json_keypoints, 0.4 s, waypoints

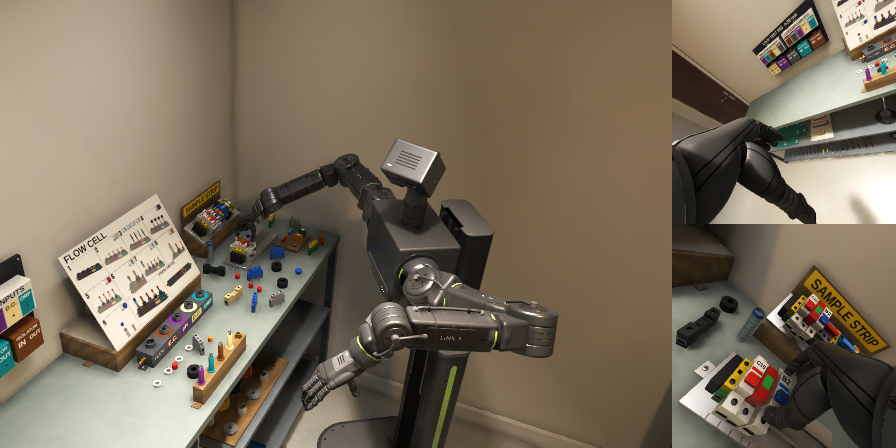R 451 -576 85, 1 1 -100, 84 -55 0, 26, tips 12 13 104, 12 64 105, 6 38 52, -8 36 47, -18 35 43. L 363 465 351, 0 0 -100, -100 0 0, 81, tips 13 10 103, 18 -89 104, 3 -90 105, -11 -90 102, -24 -88 86. Base. Camera 589 1232 1193, -22 -84 -49, -97 21 8
{"right": {"points": [450.2, -576.6, 204.7, 431.6, -563.3, 84.7, 470.3, -588.5, 84.8], "thumb": [11.7, 12.5, 104.1], "index": [12.0, 64.4, 105.2], "middle": [5.7, 38.1, 52.3], "ring": [-8.2, 36.0, 46.9], "little": [-18.4, 34.9, 42.8]}, "left": {"points": [362.9, 465.1, 470.6, 312.3, 465.1, 350.8, 412.9, 465.0, 350.5], "thumb": [12.6, 10.3, 103.3], "index": [17.8, -89.0, 104.3], "middle": [3.3, -89.5, 105.3], "ring": [-10.6, -90.1, 102.1], "little": [-23.7, -87.9, 85.8]}, "base": [0.0, 0.0, 0.000]}

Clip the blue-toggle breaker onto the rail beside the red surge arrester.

{"right": {"points": [451.6, -574.8, 195.2, 439.3, -565.5, 75.2, 465.3, -582.5, 75.2], "thumb": [12.6, 31.5, 100.4], "index": [14.3, 45.4, 101.2], "middle": [5.7, 37.6, 53.0], "ring": [-8.3, 35.3, 47.6], "little": [-18.1, 34.9, 42.8]}, "left": {"points": [362.6, 465.1, 470.7, 312.2, 465.0, 350.8, 412.8, 465.0, 350.7]}}
